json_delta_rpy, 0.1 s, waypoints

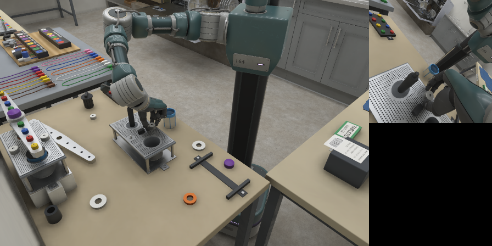R 427 -236 888, -1 0 -100, -100 8 1, 21, tips 15 28 124, 24 64 125, 6 64 126, -10 40 66, -22 40 59. Base. Camera 1062 175 1458, -73 -33 -60, -40 91 -1

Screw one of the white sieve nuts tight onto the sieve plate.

{"arm": {"position": {"x": 0.5, "y": 0.0, "z": -0.1}, "rotation": {"roll": -0.3, "pitch": -0.4, "yaw": -18.0}, "grip": 0.19, "thumb": {"thumb_x": 0.3, "thumb_y": 2.8, "thumb_z": -0.2}, "index": {"index_x": -0.5, "index_y": -1.1, "index_z": 0.0}, "middle": {"middle_x": -0.1, "middle_y": -1.8, "middle_z": -0.5}, "ring": {"ring_x": -0.1, "ring_y": 1.0, "ring_z": -0.5}, "little": {"little_x": 0.0, "little_y": 0.0, "little_z": -0.4}}, "base": {"forward": 0.2, "left": 0.1, "turn_left": 0.0}}
